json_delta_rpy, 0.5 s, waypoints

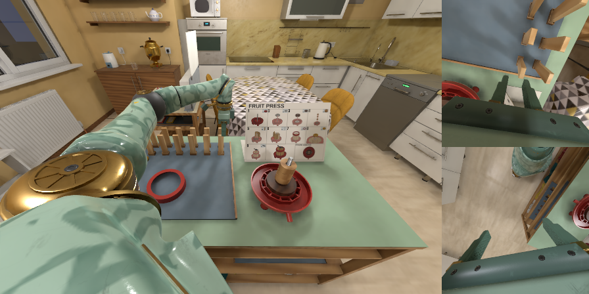R 390 -271 378, 0 0 -100, 0 100 0, 110. L 522 507 168, 0 -1 -100, 66 76 -1, 30. Base. Head 50 40. Camera 132 65 564, 49 59 -64, 76 -64 0

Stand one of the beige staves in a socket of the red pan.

{"right": {"position": {"x": 0.2, "y": -0.3, "z": -0.2}}, "left": {"position": {"x": -1.9, "y": 18.4, "z": -2.1}, "rotation": {"roll": 0.3, "pitch": -0.3, "yaw": 1.4}}}
